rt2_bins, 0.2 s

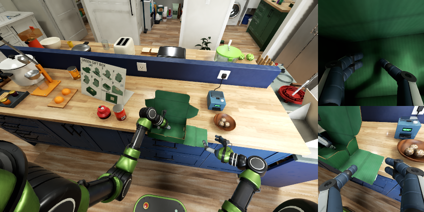R 479 -245 1000, 81 35 -46, 41 -91 1, 64, tips 0 -41 146, 12 40 147, -12 40 146. L 578 53 932, 37 -3 -93, -28 -96 -8, 36, tips 0 27 145, 12 -26 146, -12 -26 147. Base. Head 8 50. Camera 107 10 1711, 64 9 -77, 14 -99 0

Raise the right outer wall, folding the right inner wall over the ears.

0 116 123 100 137 106 113 126 128 128 128 128 128 128 128 128 128 128 128 128 128 128 128 177 128 128 128 128 128 128 128 128 128 128 128 128 128 128
